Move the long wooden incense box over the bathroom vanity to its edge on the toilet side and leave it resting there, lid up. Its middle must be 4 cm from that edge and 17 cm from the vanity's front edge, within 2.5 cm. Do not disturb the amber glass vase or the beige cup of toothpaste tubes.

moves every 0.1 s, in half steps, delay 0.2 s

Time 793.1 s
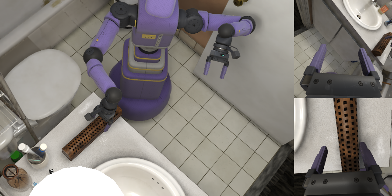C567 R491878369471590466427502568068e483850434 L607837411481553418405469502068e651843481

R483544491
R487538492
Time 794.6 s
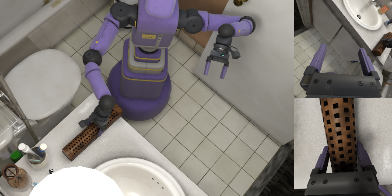C567 R486891366471590467428502569056e482855435 L607837411481553418405469502068e651843481

R501474504
R501468504
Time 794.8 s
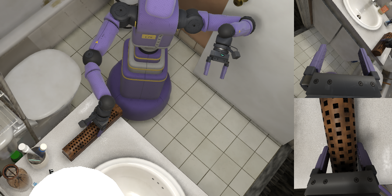C567 R486891366471590467428502569056e482855435 L607837411481553418405469502068e651843481

R499468504
R499480504
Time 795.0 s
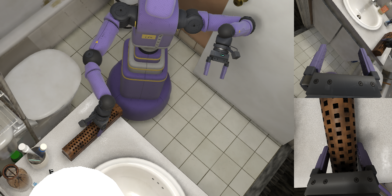C567 R486889366471590467428502569056e482854435 L607837411481553418405470502068e651843481

hold
hold
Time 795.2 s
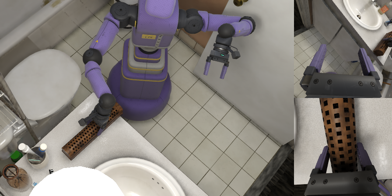C567 R486886366471590467428502569056e483853435 L607837411481553418405470502068e651843481

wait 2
R499496506
R499496508
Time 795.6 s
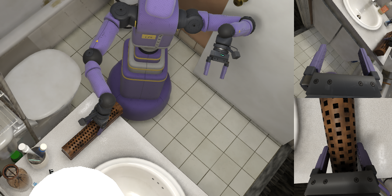C567 R486885366471590467428502569056e483852435 L607837411481553418405469502068e651843481

hold
hold
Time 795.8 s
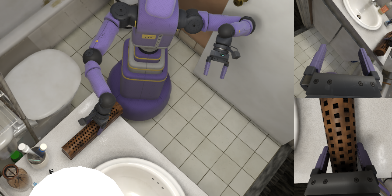C567 R486885366471590467428502569056e482852435 L607837411481553418405469502068e651843481

hold
R491496509500498500500
R478496515
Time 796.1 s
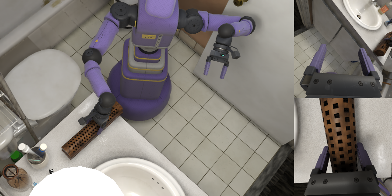C567 R486885366471590467428502569056e482852435 L607837411481553418405469502068e651843481

R458496524500498500500
R443496530500496500500
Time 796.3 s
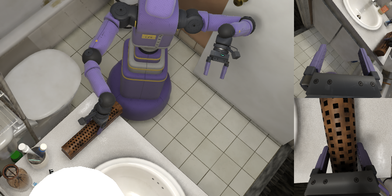C567 R485885367471590467427502569056e481852436 L607837411481553418405469502068e651843481

R434498535
R434504535500498500500
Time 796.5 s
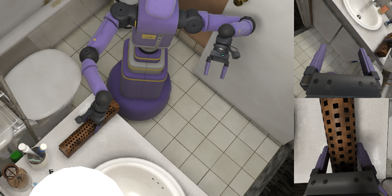C567 R481884369471590466427502568056e478853438 L607837411481553418405469502068e651843481

R441510530
R452516525
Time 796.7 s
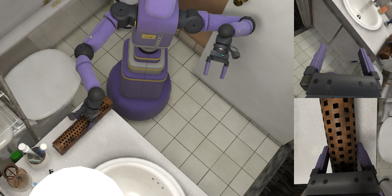C567 R474885372472590466426502567056e472853442 L607837411481553418405469502068e651843481

R471522516502500502500
R491524509
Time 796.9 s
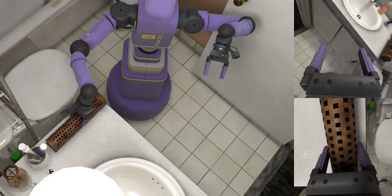C567 R467886375472590466425502566056e468854446 L607837411481553418405470502068e651843481

R499516504
R501506504
